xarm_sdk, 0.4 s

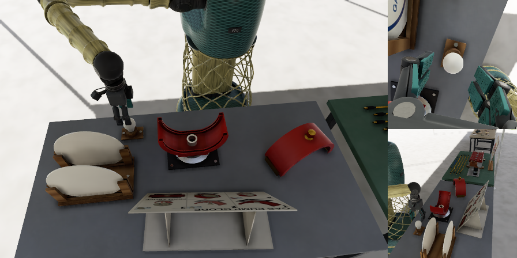R 569 -503 142, 0 0 -100, -100 8 0, 72. Camera 1211 -341 913, -57 9 -82, 14 99 1
arm.set_servo_cartesian([569.3, -502.9, 142.4, 179.9, 0.0, -94.5])
arm.set_gripper_position(546)

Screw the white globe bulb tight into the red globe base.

arm.set_servo_cartesian([566.9, -499.4, 89.2, 179.9, 0.0, -94.5])
arm.set_gripper_position(500)
